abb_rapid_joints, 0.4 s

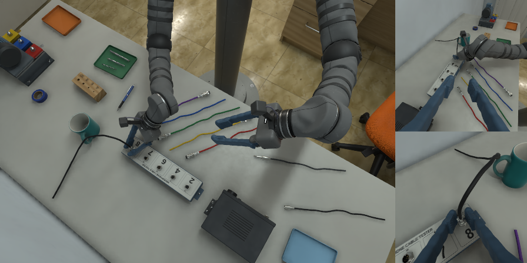R joints 35 5 -20 82 14 -116 98, 687 -286 62, 45 -53 -72, -76 -65 0, 16. L joints 65 19 -34 70 -124 108 86, 651 30 293, 2 -80 -60, -99 8 -14, 30. Camera 869 40 897, -32 -11 -94, -18 98 -5
T_ROB_R: MoveAbsJ [35.4,4.9,-20.3,82.1,14.4,-115.8,98.4], vmax, fine, tool0;
T_ROB_R: g_MoveTo 16.5;
T_ROB_L: MoveAbsJ [65.3,18.7,-33.7,70.0,-123.7,108.0,85.7], vmax, fine, tool0;
T_ROB_L: g_MoveTo 30.4;

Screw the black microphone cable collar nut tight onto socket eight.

T_ROB_R: MoveAbsJ [49.7,-8.5,-9.1,50.8,0.0,-126.0,130.0], vmax, fine, tool0;
T_ROB_R: g_MoveTo 27.1;
T_ROB_L: MoveAbsJ [65.3,18.8,-33.7,70.1,-123.7,108.0,85.8], vmax, fine, tool0;
